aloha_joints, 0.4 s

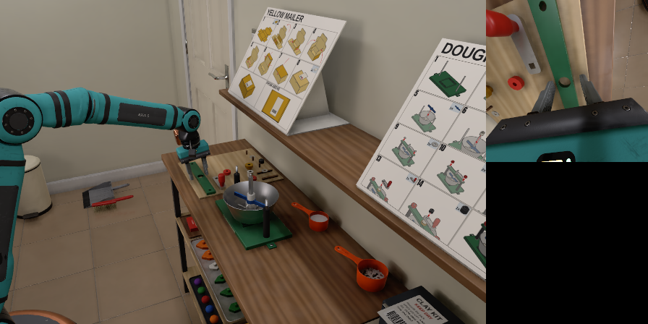R joints -31 17 95 -4 61 -64, 734 386 29, 14 2 -99, -98 -12 -14, 48. Base. Camera 557 -900 722, 23 86 -45, 96 -27 -2
[-0.537, 0.298, 1.652, -0.064, 1.061, -1.125, 0.44, 0.000, 0.000, 0.000]

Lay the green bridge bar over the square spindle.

[-0.535, 0.307, 1.649, -0.064, 1.055, -1.128, 0.44, 0.000, 0.000, 0.000]
